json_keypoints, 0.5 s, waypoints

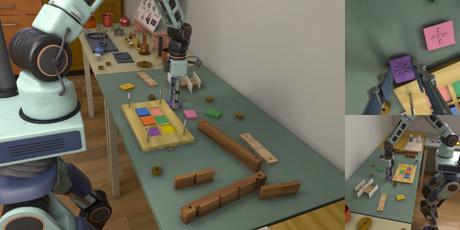R 483 221 25, 0 -1 -100, -18 -98 1, 42. Base. Camera 58 -701 564, 36 78 -51, 92 -38 6
{"arm": {"points": [482.8, 222.1, 145.2, 488.2, 251.8, 25.0, 476.9, 190.5, 25.5]}, "base": [0.0, 0.0, 0.000]}

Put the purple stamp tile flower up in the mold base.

{"arm": {"points": [482.8, 222.1, 156.6, 487.4, 246.9, 36.5, 477.9, 195.6, 36.8]}, "base": [0.0, -0.1, 0.000]}
